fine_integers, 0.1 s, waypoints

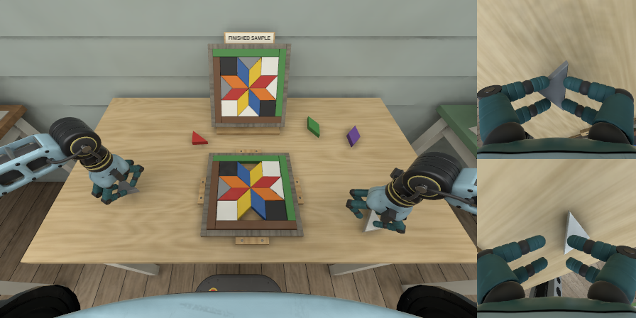R 306 -348 36, 1 1 -100, -52 -86 -1, 26, tips 19 -21 109, 19 21 109, -19 21 109, -19 -21 109. L 387 328 44, 0 0 -100, 86 -51 0, 16, tips 19 16 108, 19 -16 109, -19 -16 109, -19 15 109. Base. Head 0 55. Camera 124 0 568, 57 0 -82, 0 -100 0
30620,-34814,3615,-30196,8423,-59,2568,1855,-2093,10913,1857,2095,10911,-1857,2100,10876,-1857,-2069,10939,38662,32822,4414,-27276,-15574,-21,1579,1858,1572,10847,1857,-1627,10923,-1857,-1571,10906,-1857,1513,10863,0,0,0,2,9596

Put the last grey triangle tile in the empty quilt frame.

29750,-37113,2980,-29945,9243,-92,2538,1855,-2097,10908,1857,2069,10895,-1857,2105,10866,-1857,-2076,10930,40093,28843,4385,-26806,-16363,-19,117,1857,1074,10542,1857,-738,10407,-1857,-781,10403,-1857,800,10442,9,-12,-5,36,9591
